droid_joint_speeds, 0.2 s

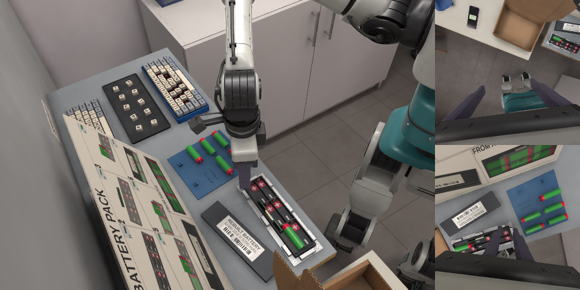R joints -26 115 12 115 105 -67 86, 378 -398 56, 0 0 -100, -83 -56 0, 30. L joints 141 31 -93 108 -41 97 -100, 291 92 325, 0 0 -100, 0 -100 0, 128. Torso joints 390. Base. Camera 766 -168 719, -51 -39 -77, -52 85 -8

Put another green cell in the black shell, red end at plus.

[0.69, -0.31, -0.66, -0.08, -0.13, -0.20, 1.53, 0.76, 0.00, 0.01, 0.00, 0.00, 0.00, 0.00, 0.00, 0.00, -0.001, 0.000, 0.000, 0.00]
